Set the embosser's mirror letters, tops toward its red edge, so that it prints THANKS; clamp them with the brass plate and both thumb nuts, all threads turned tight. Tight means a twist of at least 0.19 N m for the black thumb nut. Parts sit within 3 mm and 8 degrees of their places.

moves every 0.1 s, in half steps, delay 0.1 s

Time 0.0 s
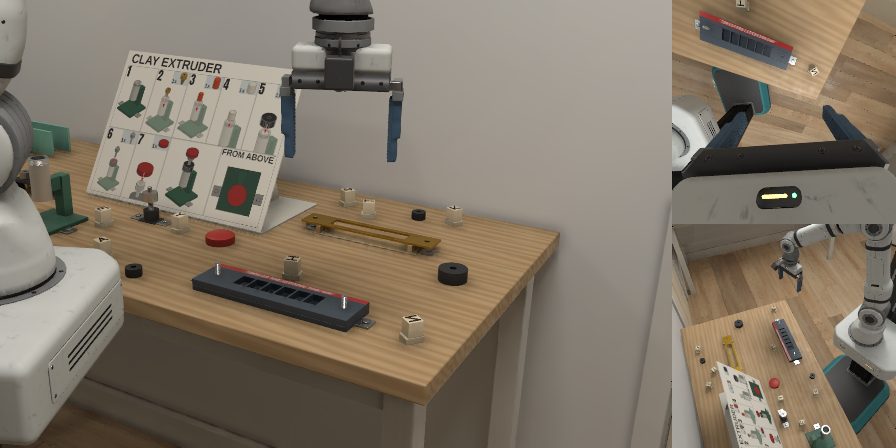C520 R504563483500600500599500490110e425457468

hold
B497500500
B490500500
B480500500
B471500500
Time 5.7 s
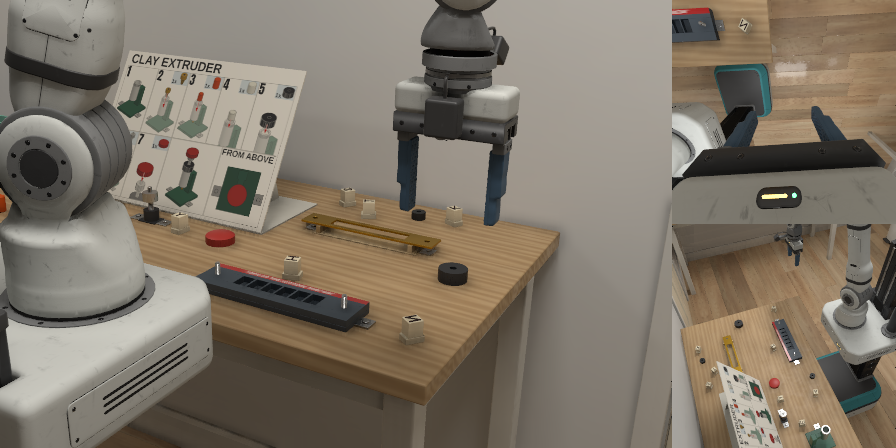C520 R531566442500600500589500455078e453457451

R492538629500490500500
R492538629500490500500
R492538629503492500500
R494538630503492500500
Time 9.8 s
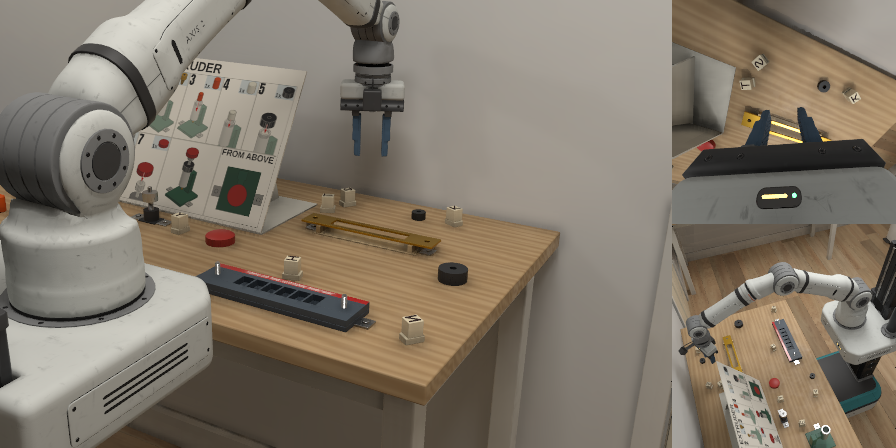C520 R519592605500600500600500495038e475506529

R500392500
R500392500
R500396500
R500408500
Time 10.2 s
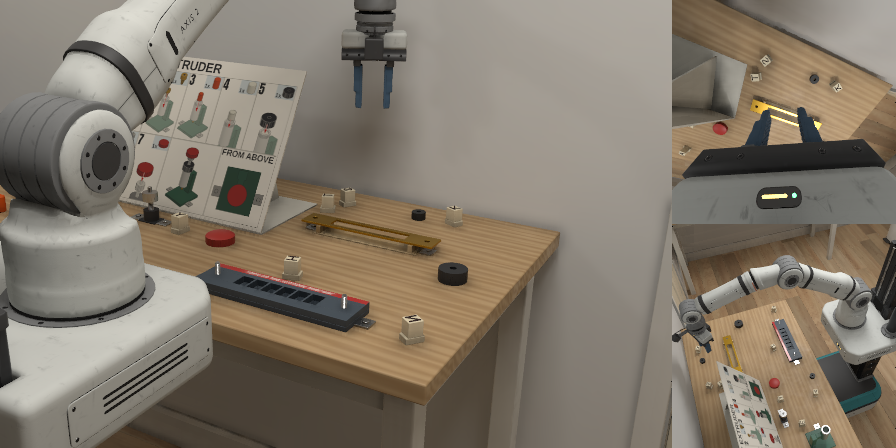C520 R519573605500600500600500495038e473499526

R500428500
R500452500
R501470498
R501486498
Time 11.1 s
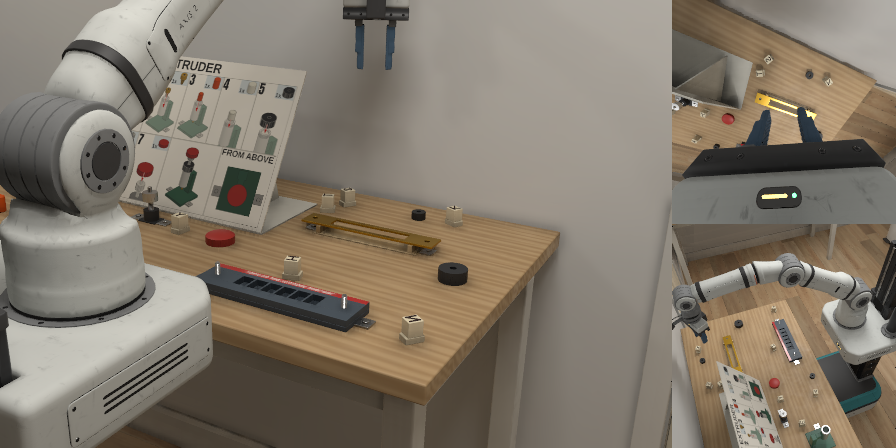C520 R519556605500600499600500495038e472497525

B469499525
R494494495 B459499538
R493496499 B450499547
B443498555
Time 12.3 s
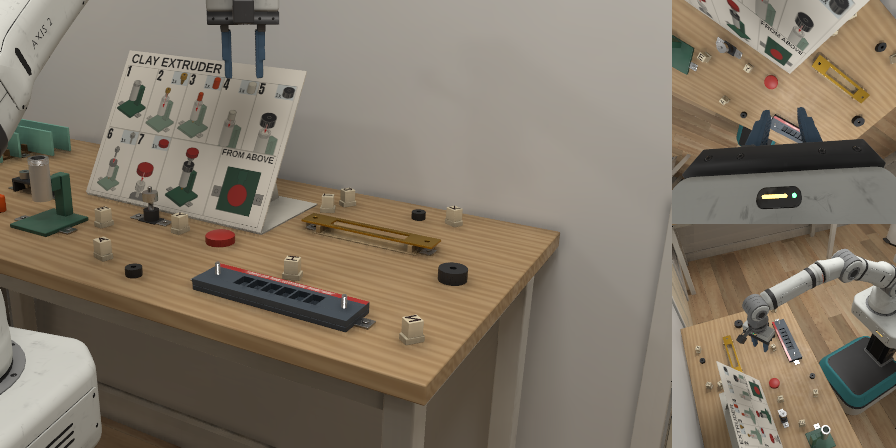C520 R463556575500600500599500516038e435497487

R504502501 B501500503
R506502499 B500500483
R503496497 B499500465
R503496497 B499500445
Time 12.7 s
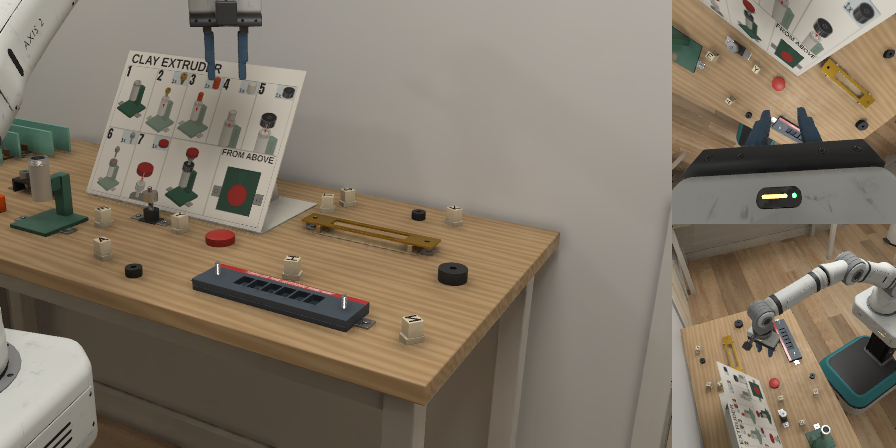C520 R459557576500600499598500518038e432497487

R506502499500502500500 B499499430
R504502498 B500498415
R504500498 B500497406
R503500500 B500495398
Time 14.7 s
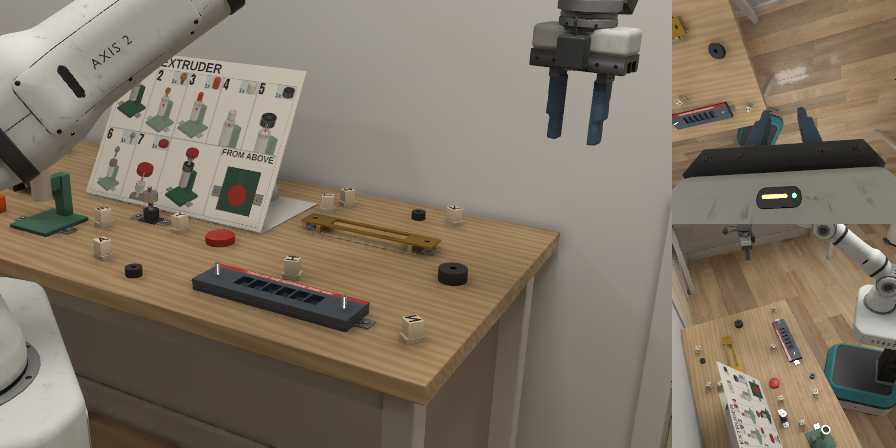C520 R573556483500600500578500438038e489497444

R500500503500498500500 B526462538
R500500503 B532463551
R499500504 B538464563
B543467572
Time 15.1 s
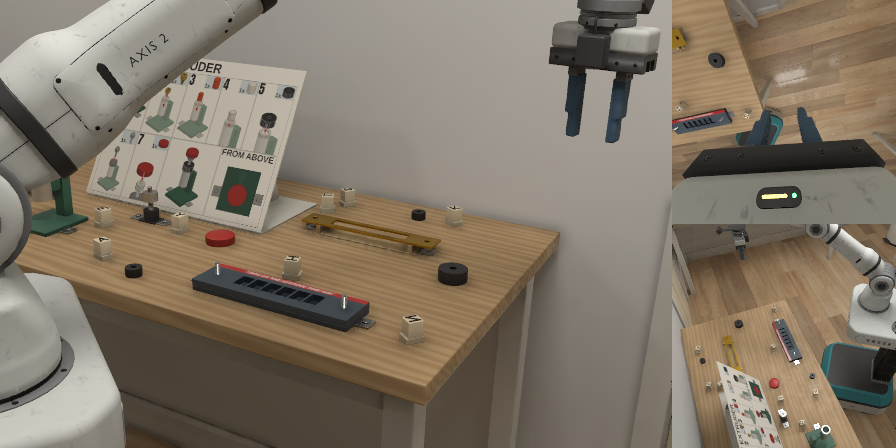C520 R579556489500600500580500440038e496497449

R500502503 B546469579
B549471585
B549474586
R500500500 B548477586
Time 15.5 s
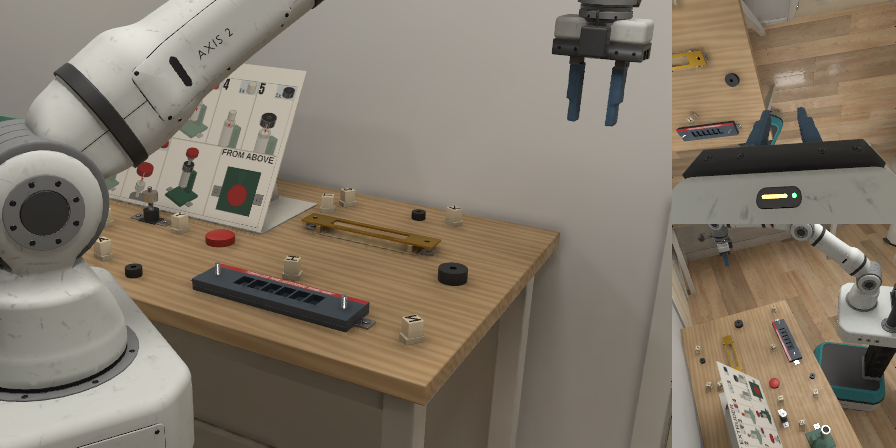C520 R585556511500600500585500447038e506497464

B546479584
B542481579
B537483573
R498498499 B530485565
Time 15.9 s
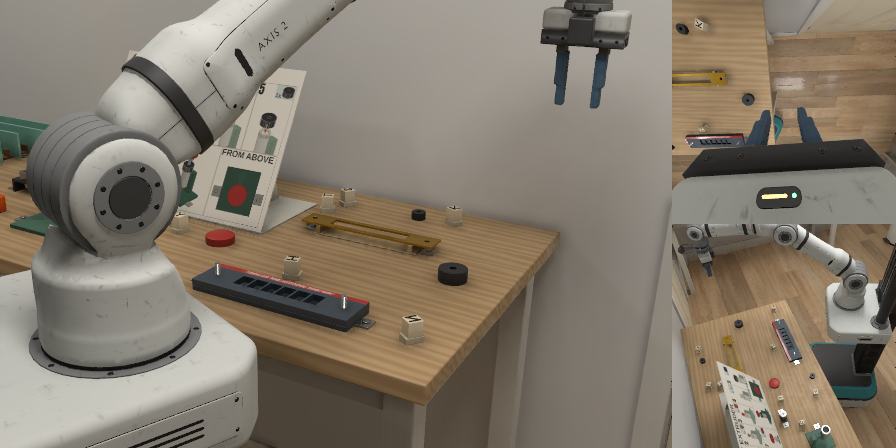C520 R588557537500600499590500457038e514497481

B523487556
R498498499 B515488548
hold
R498500499
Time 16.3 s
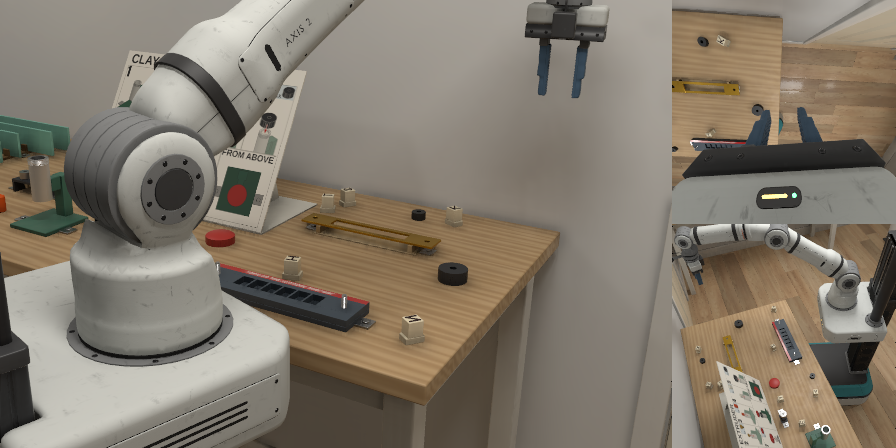C520 R584556553500600500594500465038e516497491

R501498496
R504500495
hold
hold
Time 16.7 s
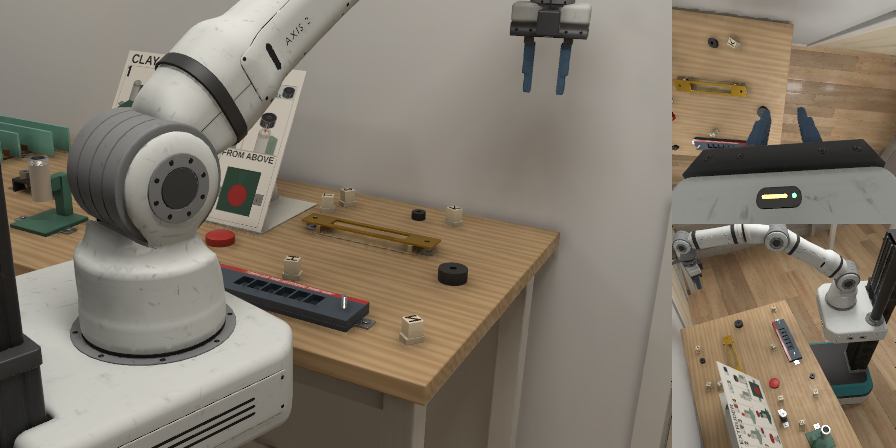C520 R581556557500600499595500468038e514497493

hold
hold
R488508508502498501500 B500500500
R472520518
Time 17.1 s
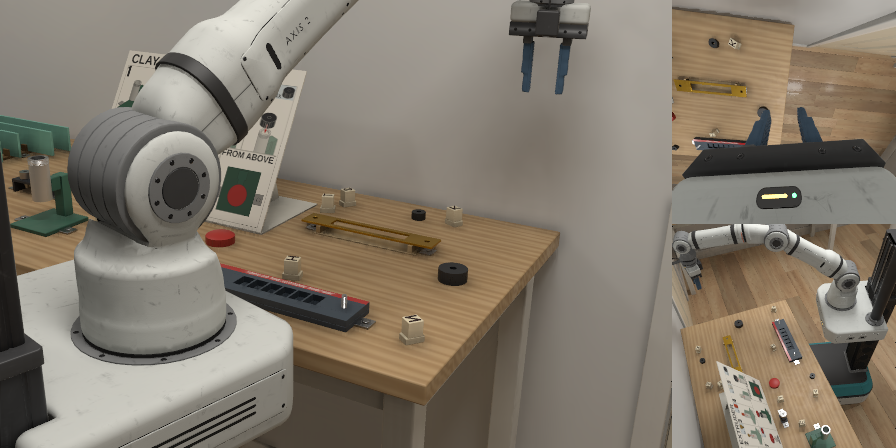C520 R581556558500600500595500468038e514497493

R450534532504496501500
R435546547506494502500
R419562560507492504500
R407572568507492504500
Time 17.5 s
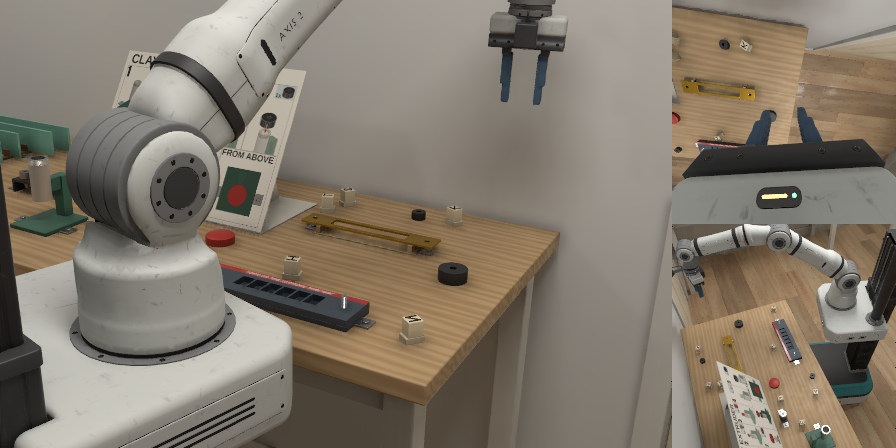C520 R574561562499600502596501470038e510495494

R398576574506492505500
R398576574506492505500
R398576574506494505500
R398576574507494504500
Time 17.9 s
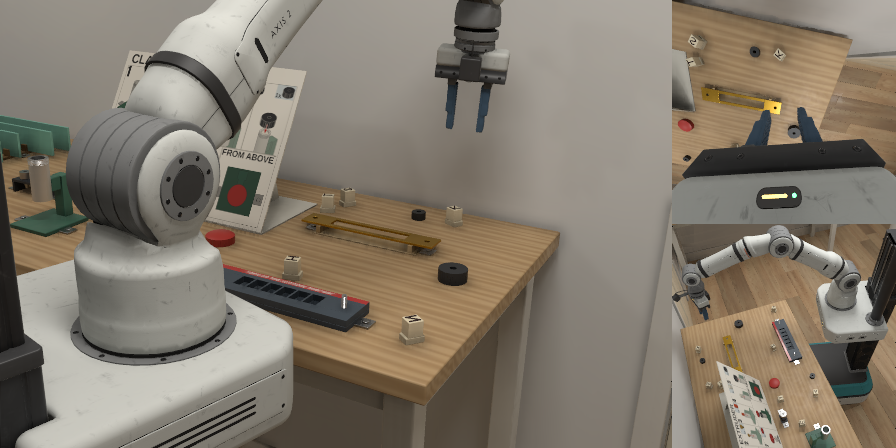C520 R553578578496600506597506477038e503495501

R398576574507492504500
R398578574509492505500
R399576572508492506500
R399574572506494505500
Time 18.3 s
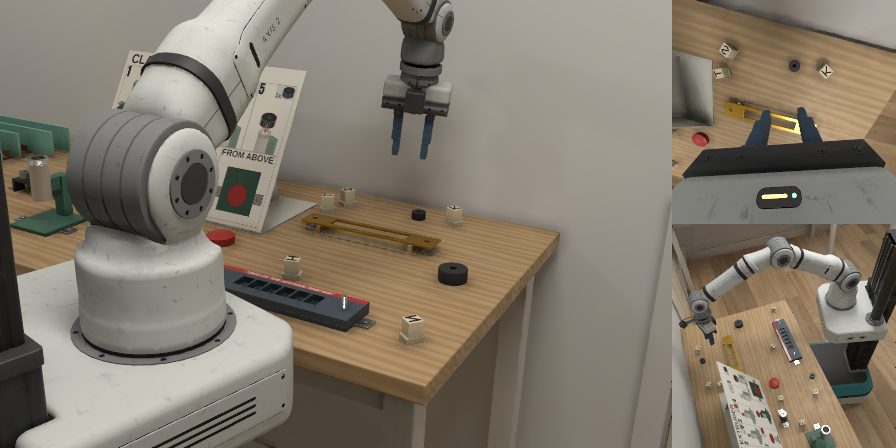C520 R532593592493599510598509482038e496500510

R403560570506492505500
R412546565507492504500
R429538551506494505500
R447538539505496504500
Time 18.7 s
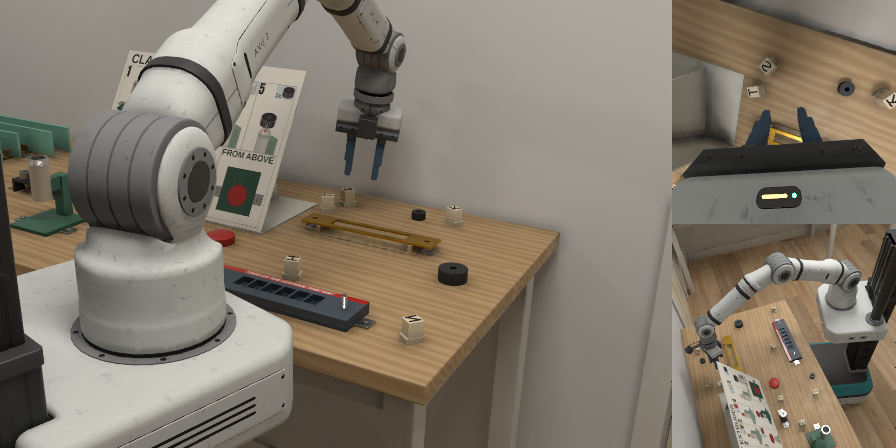C520 R512606606488598514598513487038e489509519

R467536524503498503500
R480530515503498503500
R491518505
hold
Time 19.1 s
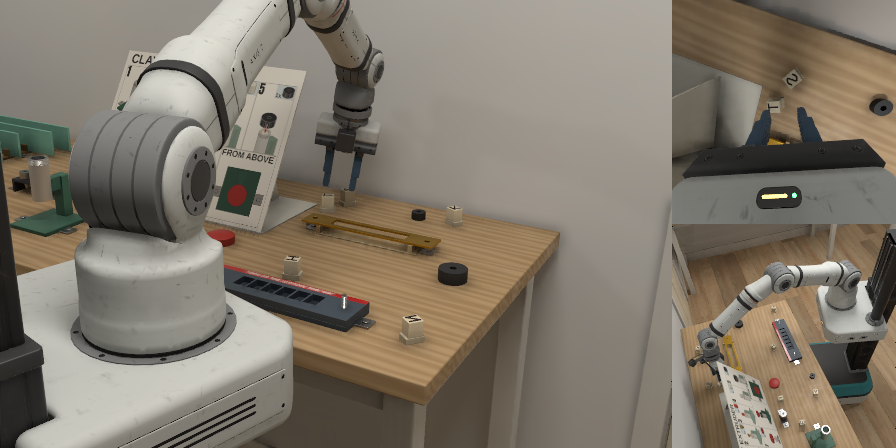C520 R504613611486598515598516490038e486515523

R500500500
hold
hold
R489496504501498498500
R476494506501496498500
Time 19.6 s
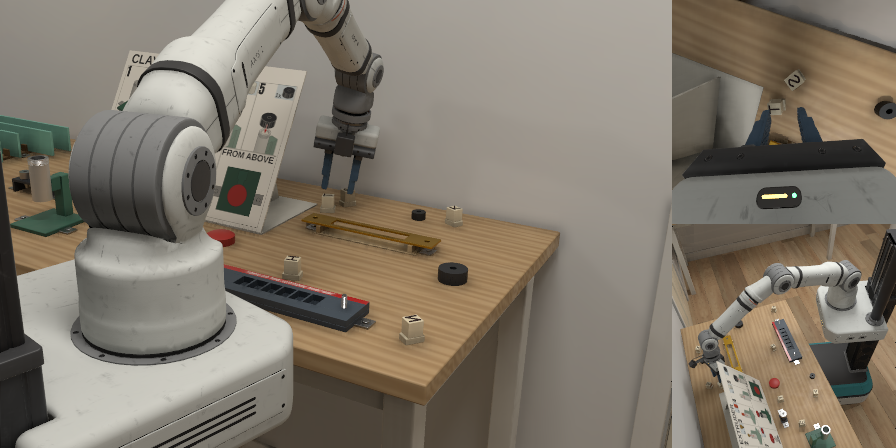C520 R504614612486598516598516490038e486516523

R472496508
R482502506500498500500
R492504504
hold
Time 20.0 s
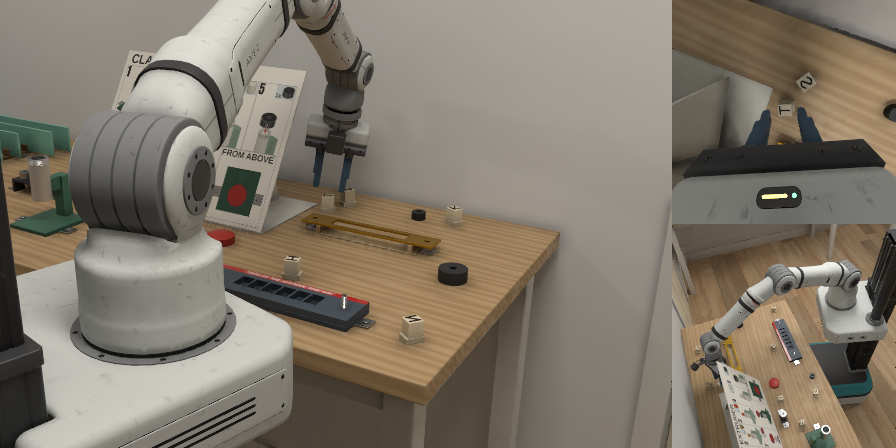C520 R500613613486598516598516492038e483515524

hold
hold
hold
R500510500503502500500
R500522500506504499500
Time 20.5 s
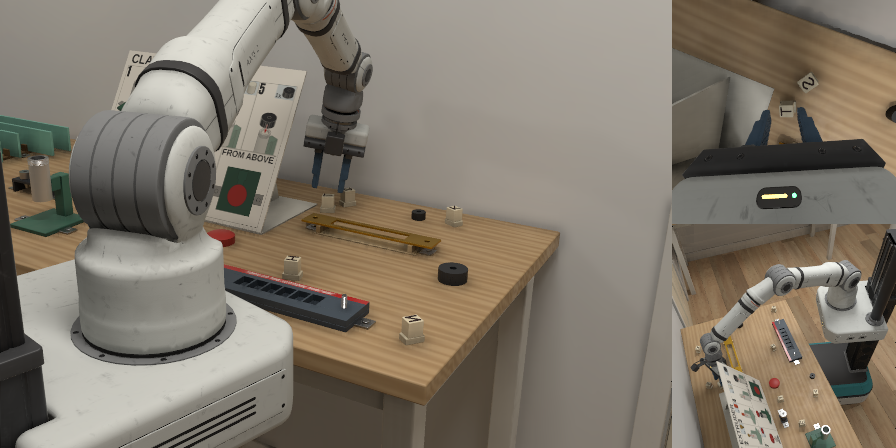C520 R499614613486598516598516492038e483516524

R501530498
R502528501503502500492
R500522500
R500514500
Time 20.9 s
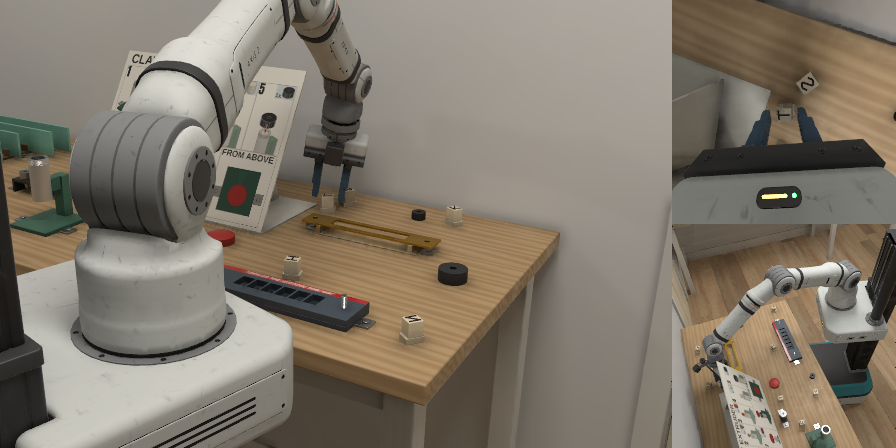C520 R499618613486597519598516491038e483517524

hold
hold
R500500500500500500470
hold
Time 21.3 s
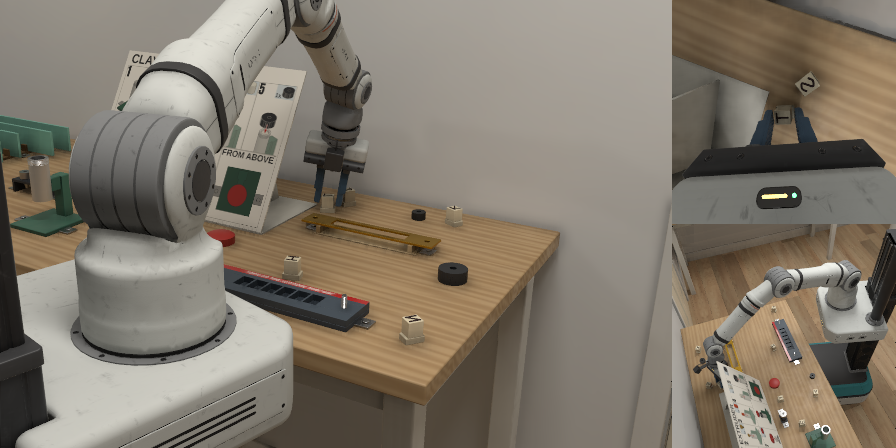C520 R500621613486597519598516490030e484518525

hold
hold
hold
hold
R498484499
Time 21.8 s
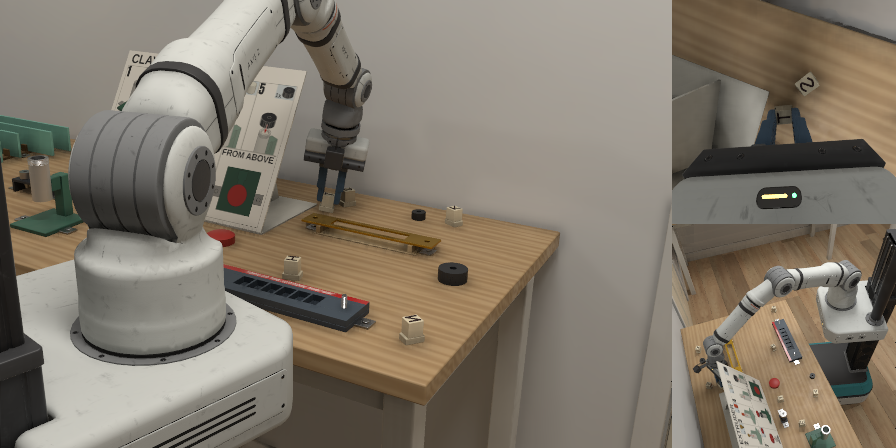C520 R500620613487597520598516490021e484518525

R498462496500502500500
R499444486500512500500
R497440466500526497500
R496436439498544496500
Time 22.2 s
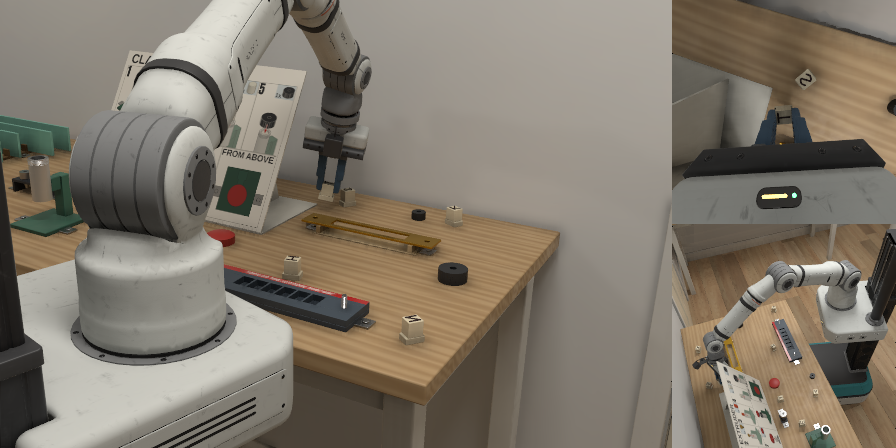C520 R499613611488597520598516485021e483513523

R496432414498558496500
R494442388498566496500
R492460371495568496500
R490480362495570496500
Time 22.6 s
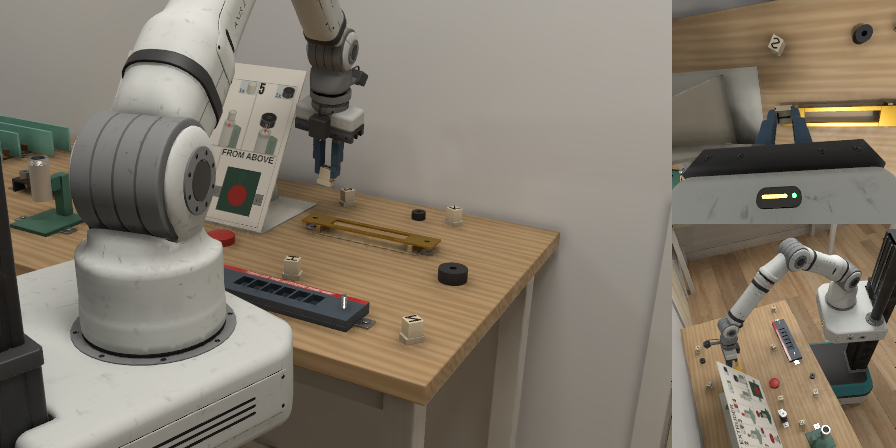C520 R499601593499597522584513448021e479492510

R491492360495570496500
R490500359494568498500
R490502359493568496500
R488502358491570498500
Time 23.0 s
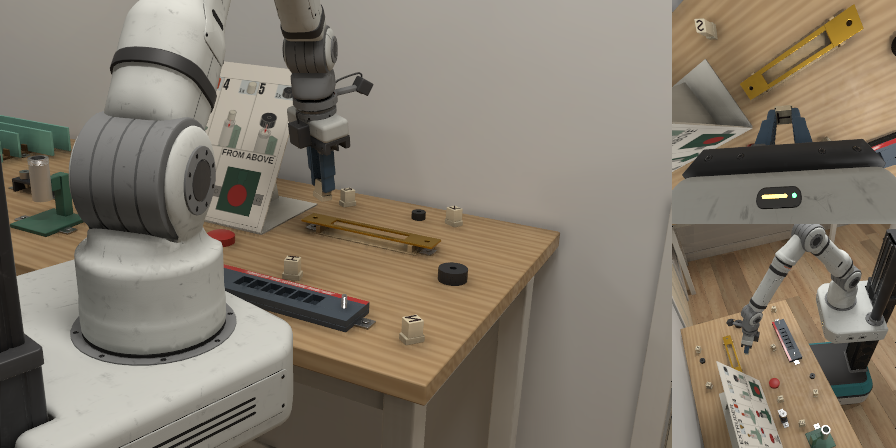C520 R498600565510598517551510415021e474476495

R488500358493570499500
R488500358493570499500
R488502358493568499500
R487506365493568499500
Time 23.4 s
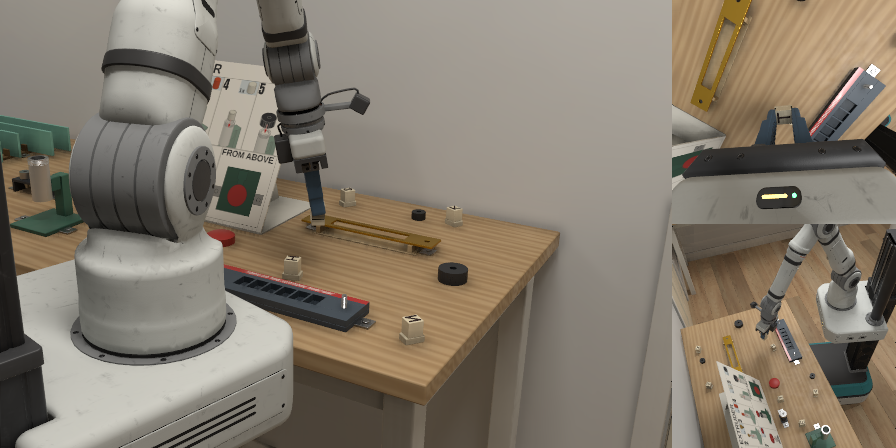C520 R496600541517598508512506401021e470468483

R488512376492568501500
R492522400493560502500
R494532425494548501500
R495538452496530502500
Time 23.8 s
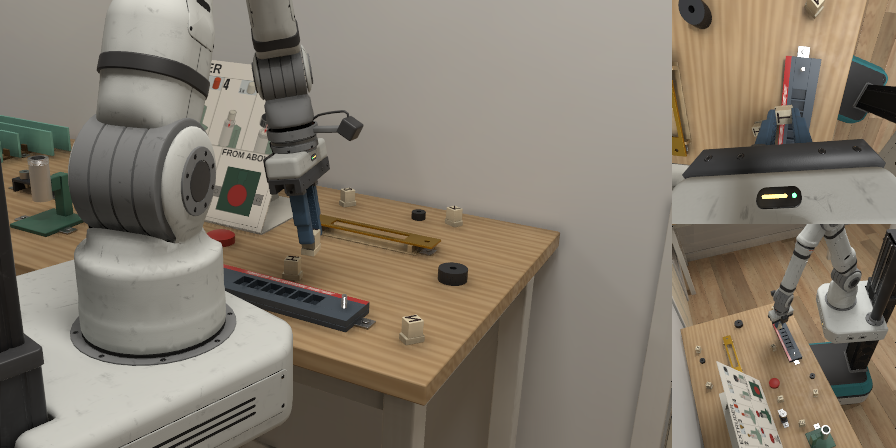C520 R494602516517598496467502406021e469464475

R497540472497516500500
R497540487500508500500
R498540496
R500532500
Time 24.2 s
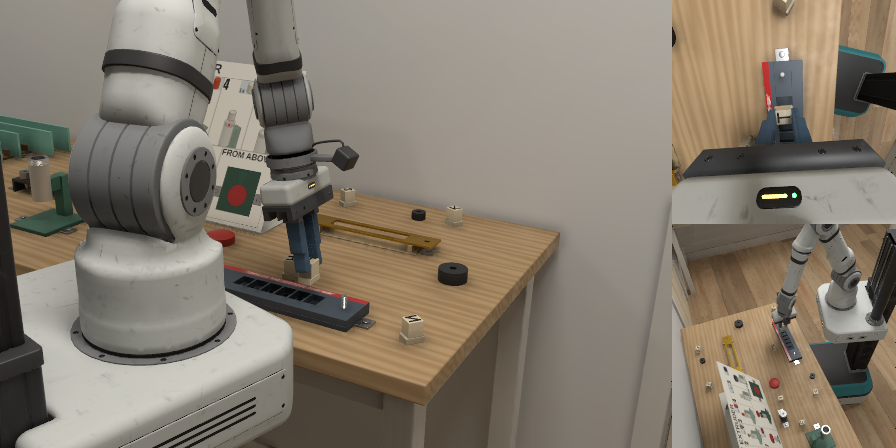C520 R494610509516598492453500412021e472467480

R500522500
hold
hold
hold
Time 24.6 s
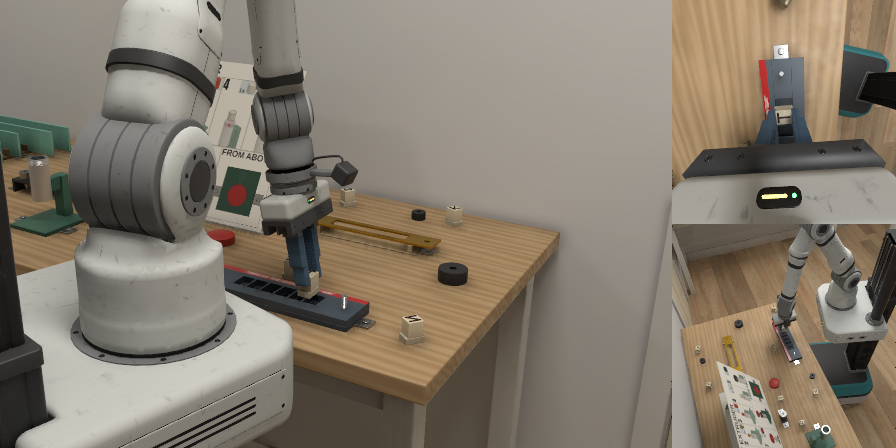C520 R494615509516598492453501412021e474470485

R500500500
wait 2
R500502500
R502504501499500502500
R500508503
R502510501
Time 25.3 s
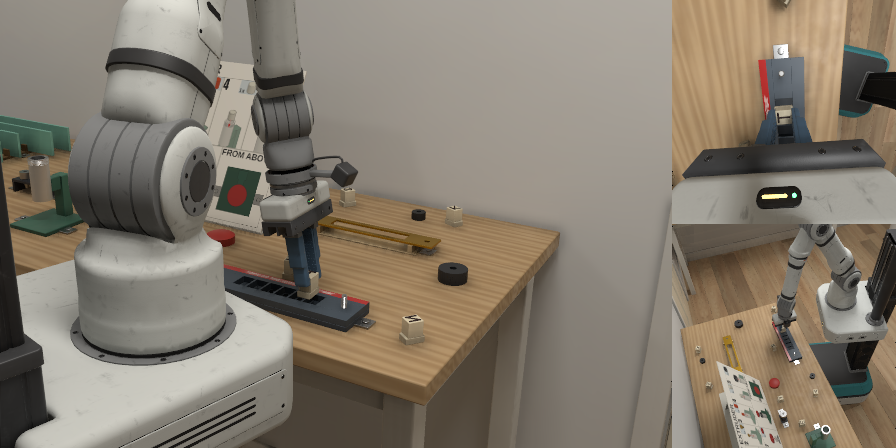C520 R494616509516598492453500412021e474470486

R500512500
R500512500
R500516500
R500500500
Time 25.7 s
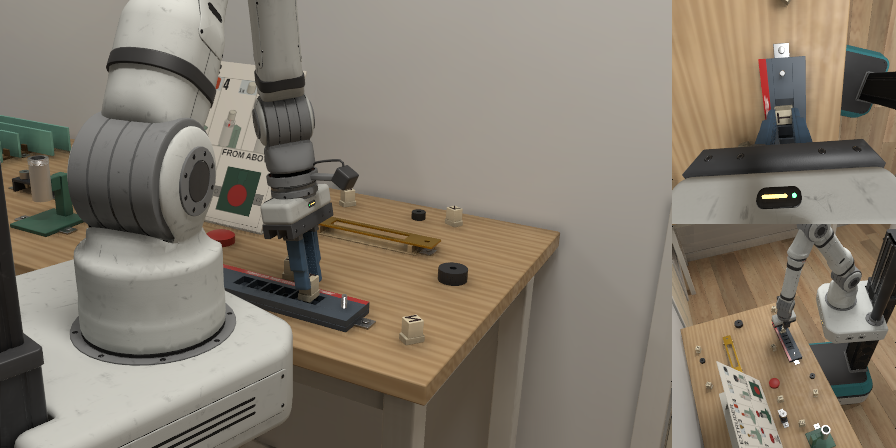C520 R494617509516598492453500412021e475471487

hold
hold
hold
hold
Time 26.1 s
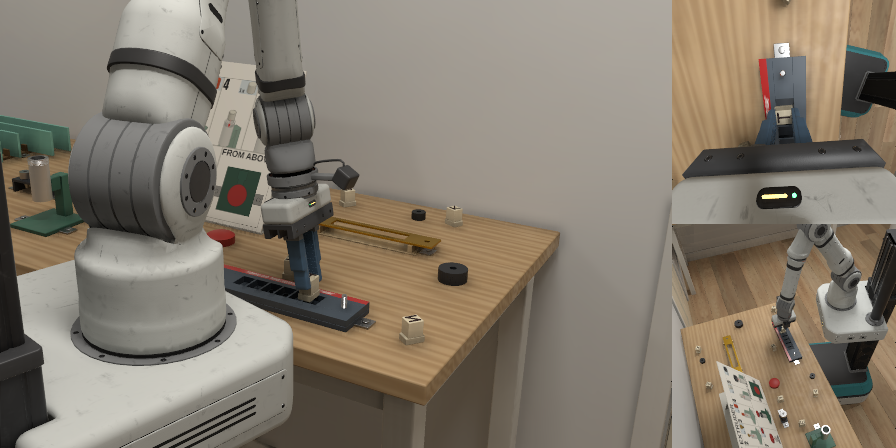C520 R494617509515598492453500412021e475471487

hold
hold
R500502500
R500504500
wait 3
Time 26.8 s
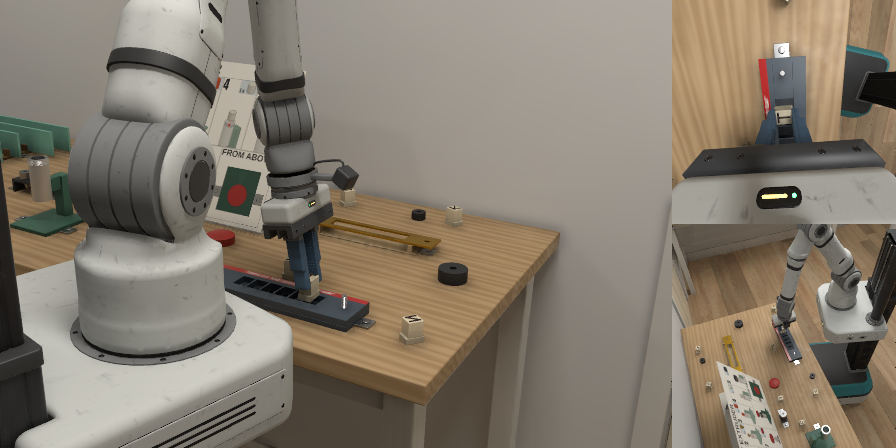C520 R494617509516598492452500412021e475471487

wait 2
R503506500
R501504498
R500504497
R498504499
hold
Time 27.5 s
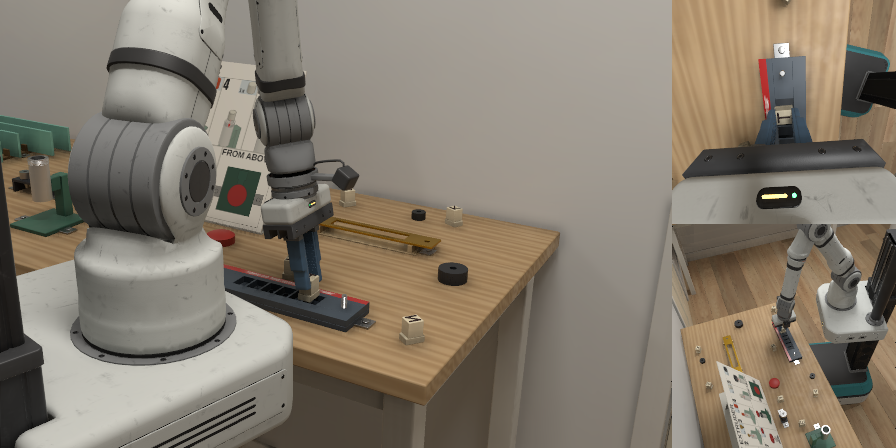C520 R494617509515598492453500412021e475471487

R497506500
hold
R499506502
R500504503
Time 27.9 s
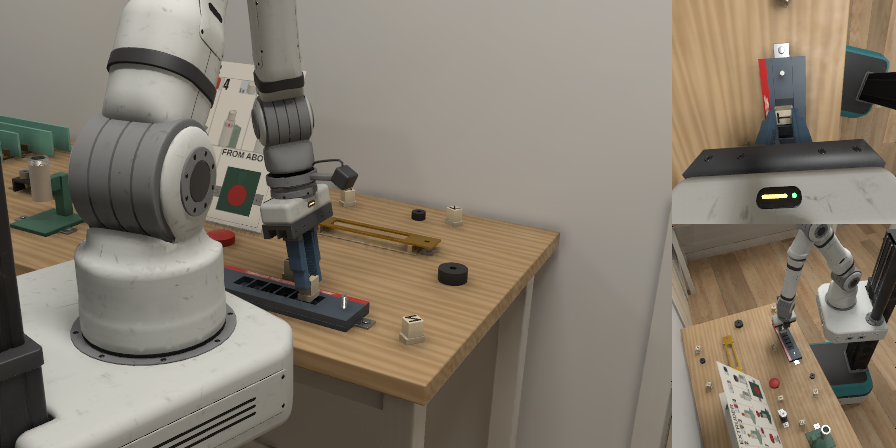C520 R494617509516598492453500412021e475471487

hold
R502504504
R503504503
R506504502
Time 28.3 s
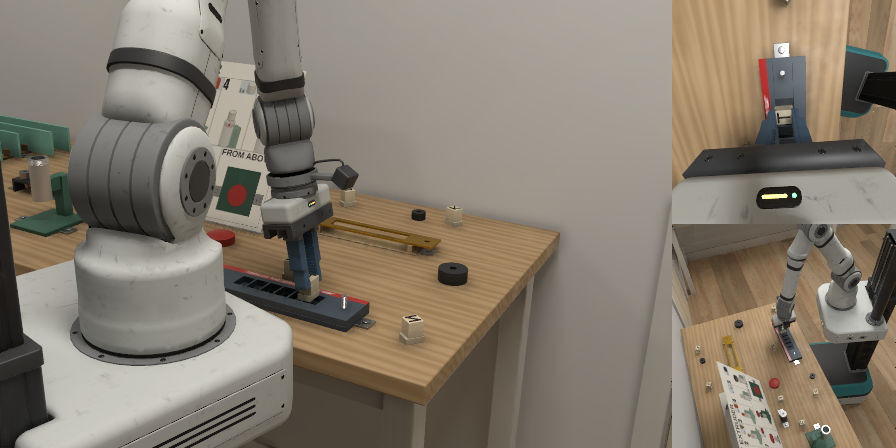C520 R494617509516598491452500412021e475471487

R504504501
R504504498
R501504496
hold
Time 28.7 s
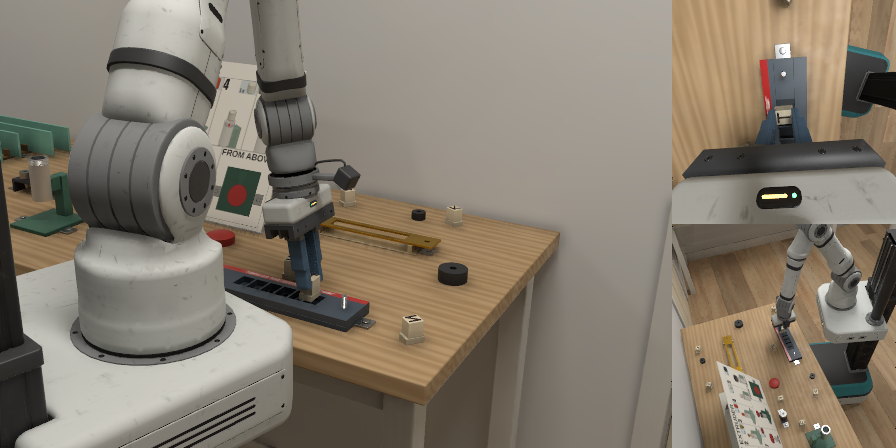C520 R494617509515598492453500412021e475471487

R498504493
R497504495
R494504495
hold
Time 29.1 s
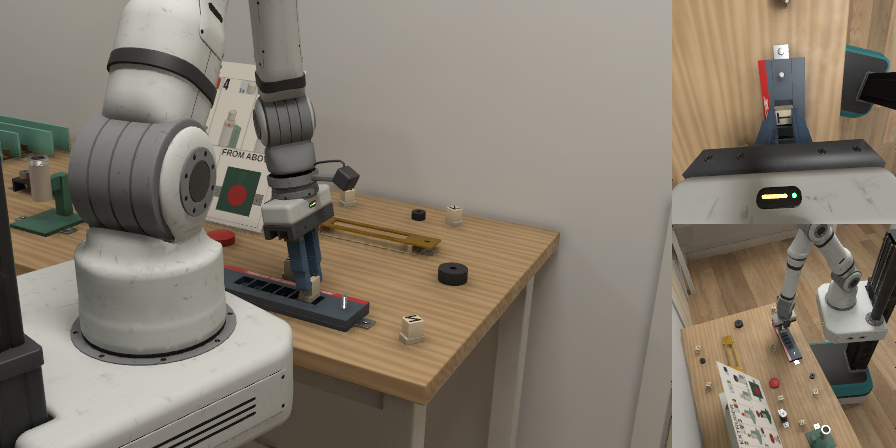C520 R494617509516598492453500412021e475471486

R496506499
R496506502
R496506505
hold
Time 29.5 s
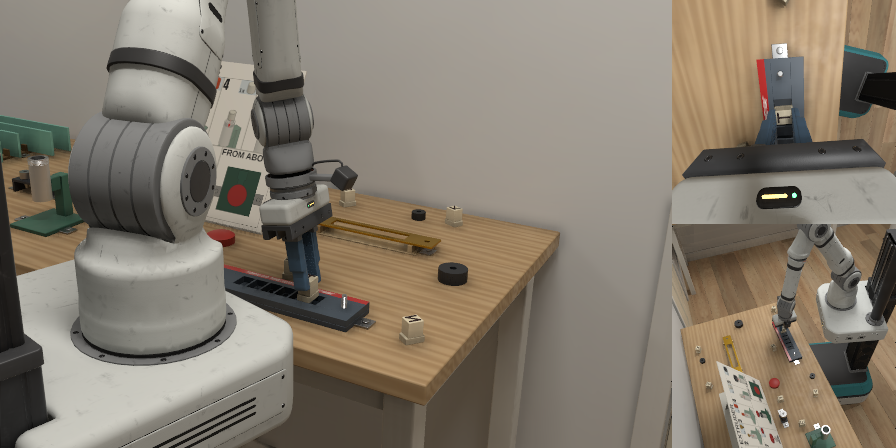C520 R494617509516598491453500412021e475471487

R498506506
R498506509
R500506510
R504504508
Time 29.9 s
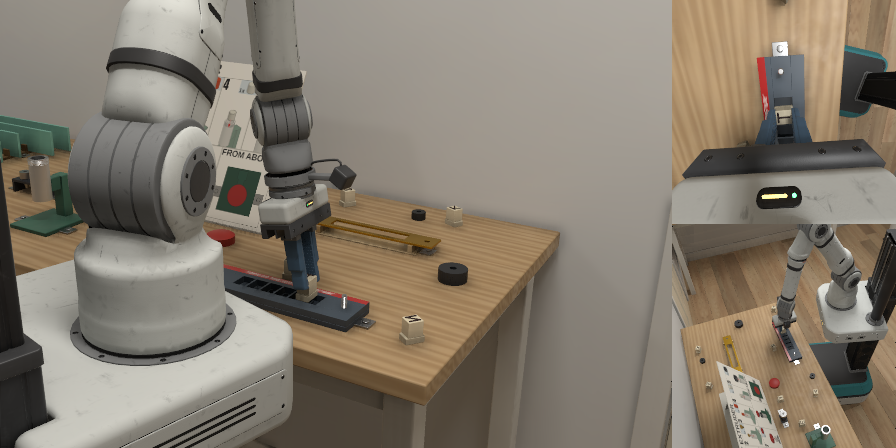C520 R493617509516598491452499412021e474471487

R505504507
R505504507
R508504506501500498500
R511502506
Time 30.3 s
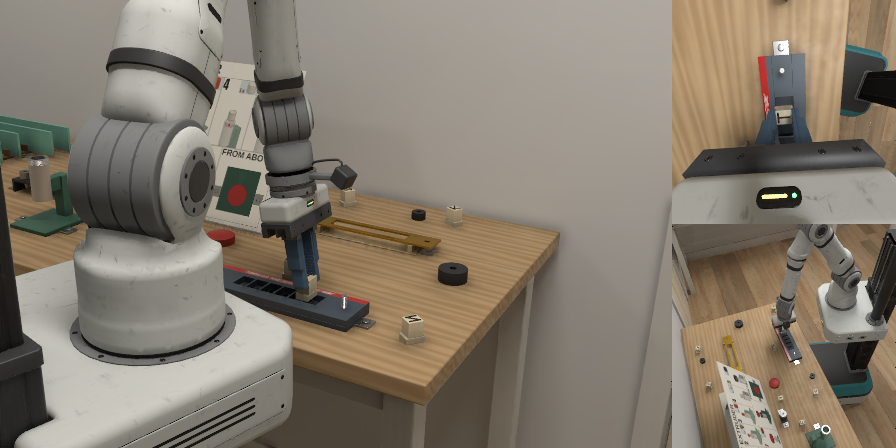C520 R493617510515598491452499412021e475471487

R512502507
R514502509
R507502501
R500502497
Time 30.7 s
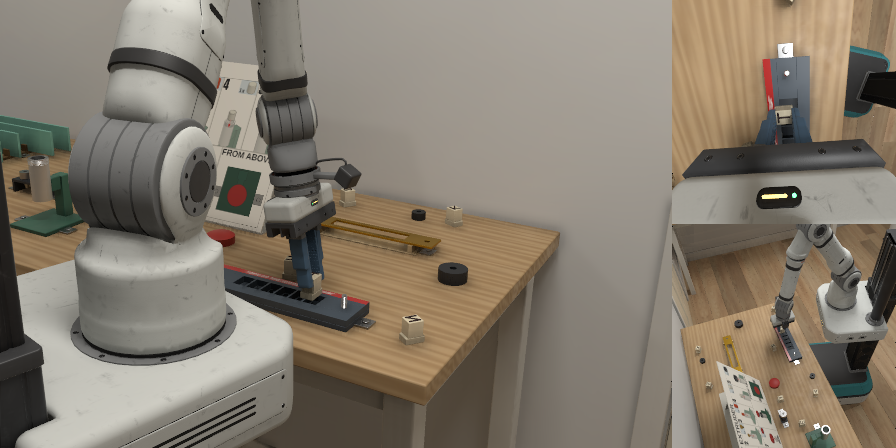C520 R495617511516598491452500412021e475471487

R498504496
hold
R498506499
hold
R501508498
R501506498
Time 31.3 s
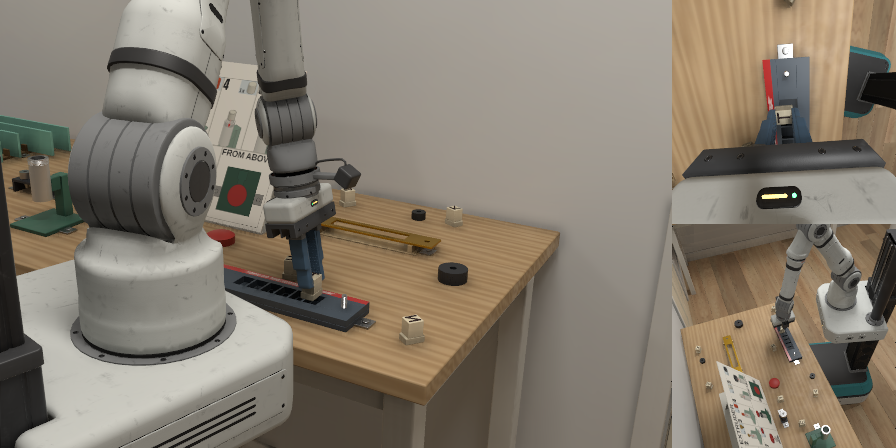C520 R495617510516598492452500412021e475471487

hold
R501504498
R500504497
R499504494
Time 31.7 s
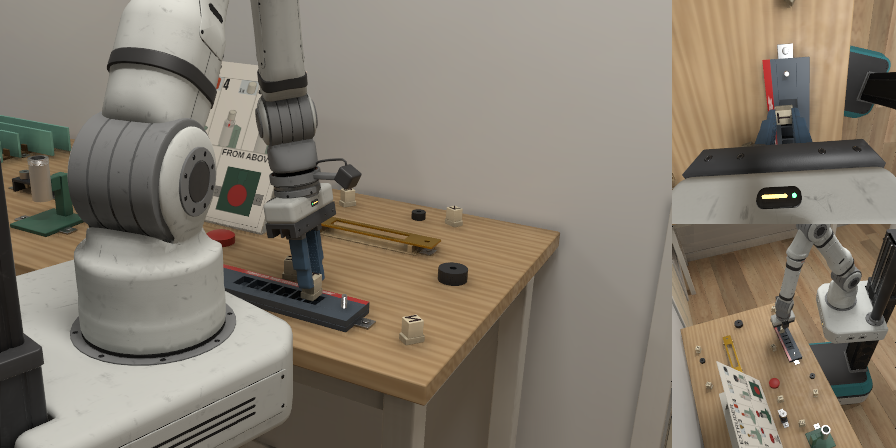C520 R495617510516598492453500412021e475471487

R499504492
R498504490
R499504492
R498504493
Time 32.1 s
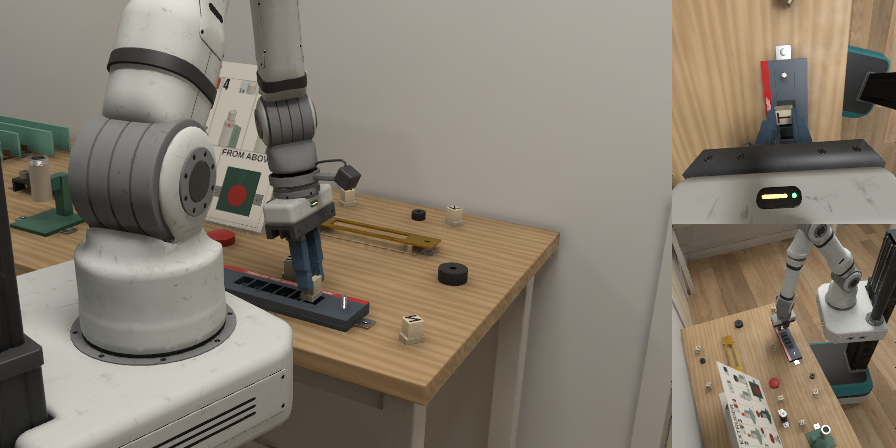C520 R495617509516598492452501412021e475471487

R499504494
R498504493
R497504495
hold
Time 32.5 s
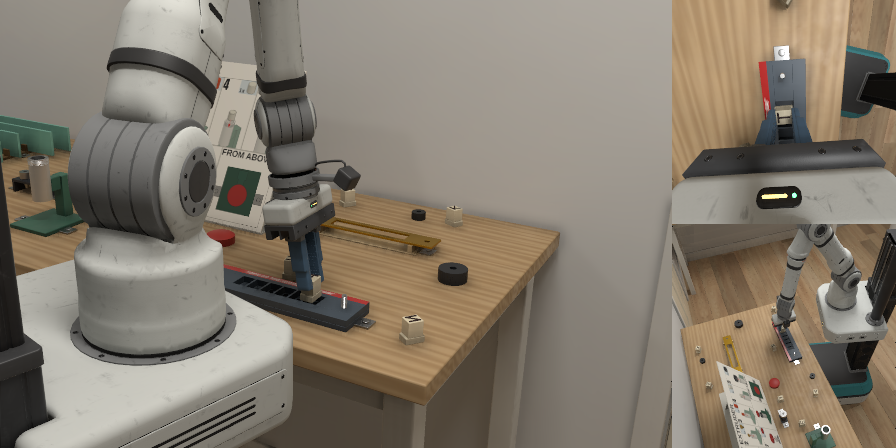C520 R495617509516598492452501412021e475471486

R497506497
R497506497
R494506498
R493504499
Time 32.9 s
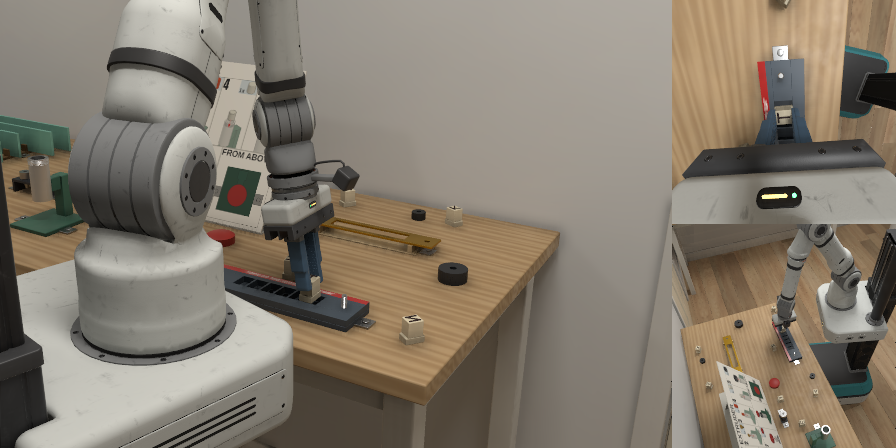C520 R494617508516598492452500412021e475471487

R494506501
R494506501
R495506503
R496506505
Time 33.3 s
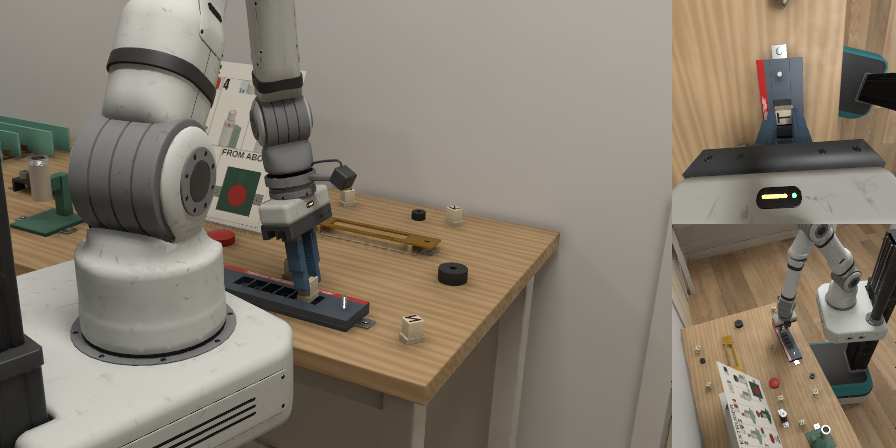C520 R494617508516598491453500412021e474471487

hold
R498506506
hold
R499504507
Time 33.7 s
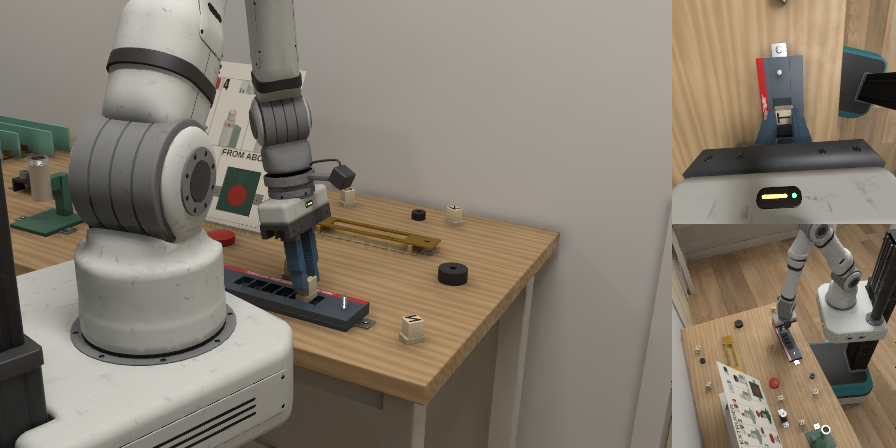C520 R493617509516598491452499412021e474471487

R502504507
R502504507
R502504507
R505504507
